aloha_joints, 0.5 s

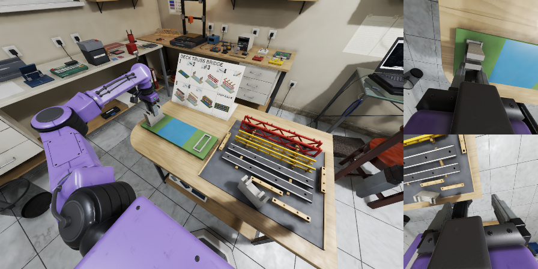R joints 164 55 41 115 93 113 -173, 397 -257 242, 0 0 -100, -1 -100 0, 94. L joints 125 80 56 79 -49 -111 33, 474 577 80, 0 2 -100, -1 -100 -2, 27. Torso joints 631. Head 32 48. Camera 117 41 546, 57 35 -74, 53 -85 0
[2.185, 1.392, 0.970, 1.373, -0.857, -1.946, 0.575, 0.29, 2.866, 0.956, 0.718, 2.013, 1.615, 1.971, -3.013, 1.00, 0.631, 0.557, 0.836]

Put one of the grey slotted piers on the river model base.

[2.170, 1.393, 0.960, 1.376, -0.874, -1.911, 0.559, 0.00, 2.865, 0.956, 0.718, 2.013, 1.616, 1.970, -3.013, 1.00, 0.631, 0.556, 0.836]
